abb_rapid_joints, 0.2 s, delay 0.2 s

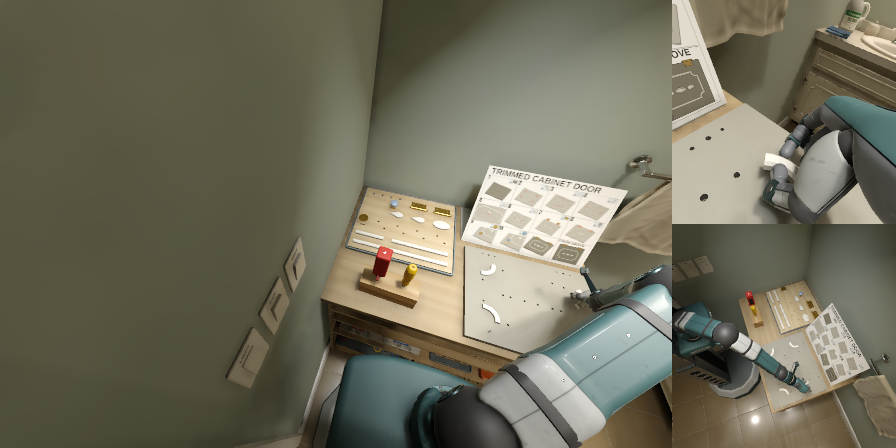R joints 47 62 85 -11 39, 557 -481 43, 43 10 -90, 22 -98 0, 3, tips 18 33 107, 19 58 108, 6 44 63. Torso joints 691. Base. Camera 13 194 837, 60 18 -78, 28 -96 0
MoveAbsJ [46.8,61.8,85.5,-11.5,39.3], vmax, fine, tool0;
g_MoveTo 2.8;
Set_thumb [17.8,33.3,106.6];
Set_index [18.8,57.8,108.3];
Set_middle [6.2,44.3,63.2];
Set_torso [691.0];
Set_base [0.0,0.0,0.0];

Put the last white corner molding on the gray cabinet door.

MoveAbsJ [47.2,64.4,83.4,-12.0,39.4], vmax, fine, tool0;
g_MoveTo 0.0;
Set_thumb [17.9,38.1,103.9];
Set_index [19.6,52.3,105.5];
Set_middle [6.2,44.4,63.2];
